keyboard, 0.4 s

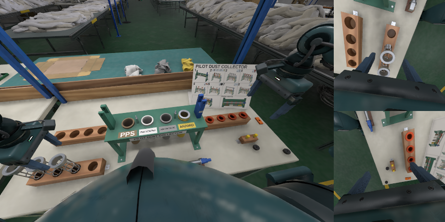R 352 288 294, 0 100 -1, -16 1 99, 110. L -405 391 146, 0 100 0, 17 0 -99, 76. Base. Head -10 48. Camera 618, 0 75 67, 100 0 0

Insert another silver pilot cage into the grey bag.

L> a17 f8 s4
